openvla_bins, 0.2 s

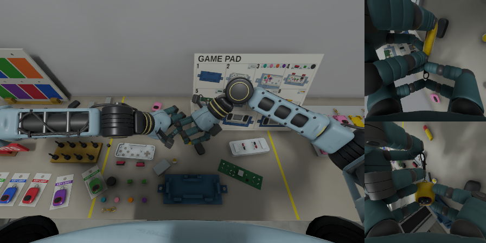R 4 60 496, -64 64 42, 64 14 76, 22, tips 19 -20 108, 19 19 107, -19 18 107, -19 -18 107. L -14 14 529, 60 6 80, -52 78 34, 0, tips 18 5 108, 19 -8 109, -19 -6 109, -19 6 109. Base. Head 0 56. Camera 1322, 0 -56 -83

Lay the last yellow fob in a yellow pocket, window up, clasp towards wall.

128 128 128 128 128 128 17 128 128 128 128 128 128 128 128 128 128 128 128 129 128 127 128 128 128 0 128 128 128 128 128 128 128 128 128 128 128 128 128 128 128 128 128
